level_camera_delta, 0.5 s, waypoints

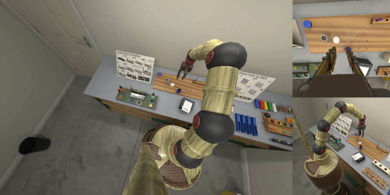R 337 807 556, -1 100 -1, 96 1 -27, 37. Base. Camera 1017, 0 92 39, 100 0 0

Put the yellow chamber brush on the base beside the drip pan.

R705507521500500499500 B500500500
